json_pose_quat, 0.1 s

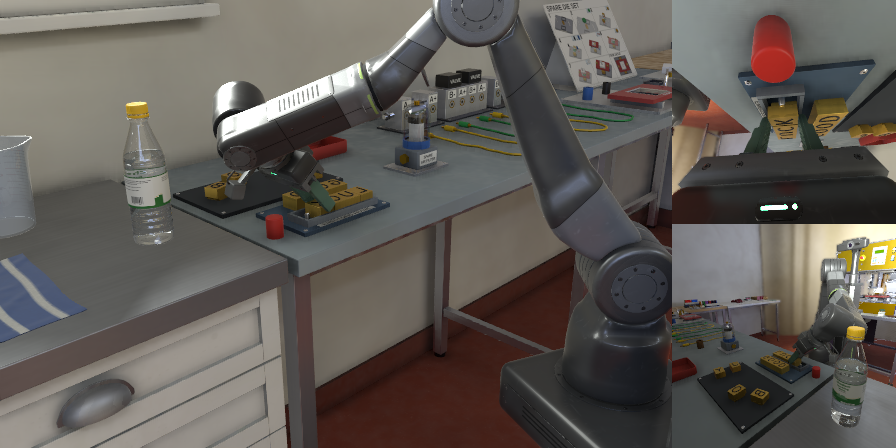R 413 341 899, 24 -60 -76, 93 37 0, 39. Base. Camera -614 684 1274, 88 -32 -36, -35 -94 -3
{"arm": {"position": [0.413, 0.341, 0.899], "rotation": [0.286, 0.526, 0.778, -0.192], "gripper": 0.039}, "base": [0.000, 0.000, 0.000]}

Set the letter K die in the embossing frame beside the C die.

{"arm": {"position": [0.415, 0.338, 0.899], "rotation": [0.285, 0.525, 0.778, -0.194], "gripper": 0.054}}
